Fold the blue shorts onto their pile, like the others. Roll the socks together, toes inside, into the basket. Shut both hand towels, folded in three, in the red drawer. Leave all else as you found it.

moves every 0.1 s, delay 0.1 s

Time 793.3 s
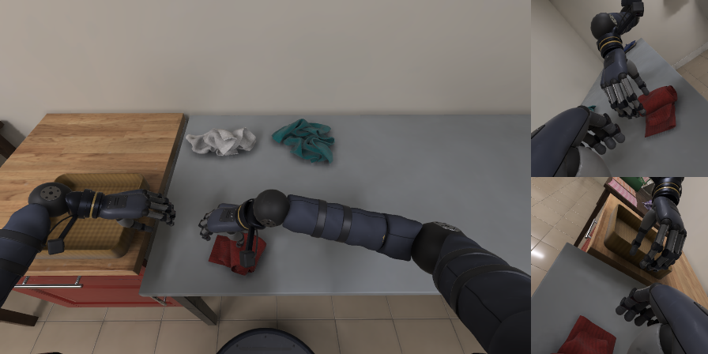C552 R473656317490599503404490525068t515505624i521588625m504588625r487589622l472589609e579614293 L431650324537593507409538484050t515485624i521421626m504421625r488421622l472418609e382612243 E500552

R513497497501501505500t500498500i500502500m500502500r500502500l500502499
R517498496501501505500
R519498495501501505500t500498500i500502500m500502500r500502500l500503499
R521498495502501505500l499504499
R522499495502501504500t500498500m500502500
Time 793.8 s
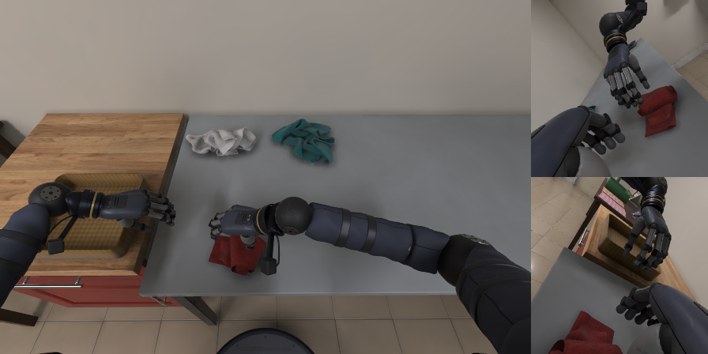C552 R481655315480598506406479527073t515503624i521591625m504590625r487591622l473591609e592614285 L431650324537593507409538484050t515485624i521421626m504421625r488421622l472418609e382612243 E500552

R519500495501500503500
R513500497500500503500
R507500498
hold
hold
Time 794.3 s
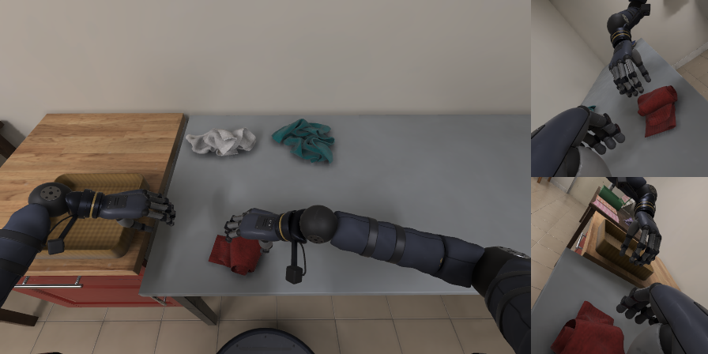C552 R488654313475596508407474527075t515502624i521591625m504592625r487592622l472593608e599612281 L431650324537593507409537484050t515485624i521421626m504421625r488421622l472418609e382612243 E500552

hold
R502502500501499502500t500501500m500499500
R504505499501499505500i500499500m500499500r500498500l500499500
R507508497502498508500t500506500i500497500
R508509495503496511500t500504500i500496500m500497500r500497500l500498501
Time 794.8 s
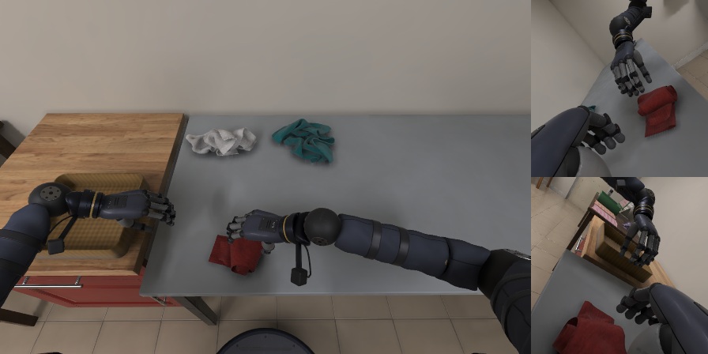C552 R490656313468594509409467524072t515503624i521590625m504591625r487590622l473590609e602611279 L431650324537593507409538484050t515485624i521421626m504421625r488421622l472418609e382612243 E500552

R507510496503496512500t500504500i500498500m500498500
R506511499502497511500t500508500i500495500m500496500
R503512500501498507500t499500500i500499500m500498500
R502512502501500503500m500499500
R500511500t500496500i500502500
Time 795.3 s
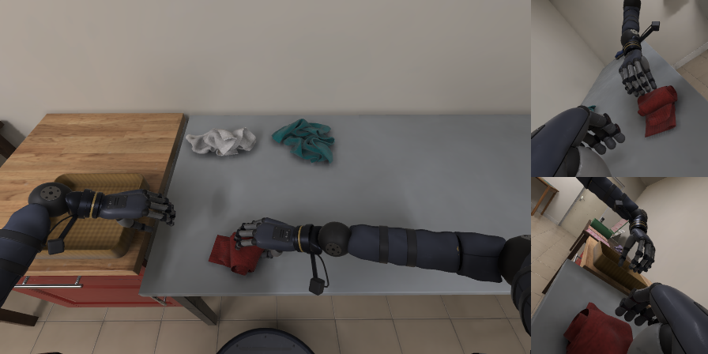C552 R492662312453588511414452519064t515508624i521586625m504587625r487589622l472590609e606603283 L431650324537593507409537484050t515485624i521421626m504421625r488421622l472418609e382612243 E500552

R500511499
R500509499
R500506501
R500503500
R500501500
